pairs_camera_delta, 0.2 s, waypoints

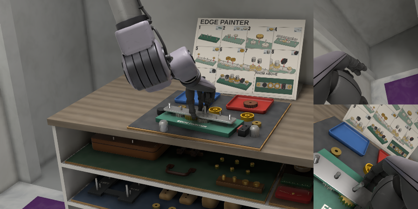R 134 24 1437, 8 93 35, 57 -33 75, 37, tips 15 21 124, 23 72 125, 5 72 125, -12 43 56, -28 40 51. L -691 -213 1708, 7 93 36, -11 36 -92, 96, tips 15 12 123, 26 -105 124, 5 -106 125, -16 -106 122, -40 -102 103. Base. Camera 599, -7 -93 -36

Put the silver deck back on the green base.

R: position x=-2 y=-32 z=-12 grip=+11 thumb thumb_x=+0 thumb_y=-6 thumb_z=+0 index index_x=+0 index_y=+5 index_z=+0 middle middle_x=+0 middle_y=+5 middle_z=+0 ring ring_x=+0 ring_y=-2 ring_z=+6 little little_x=+1 little_y=-2 little_z=+5 | L: position x=+0 y=+0 z=+0 | base forward=+0 left=+0 turn_left=+0.0
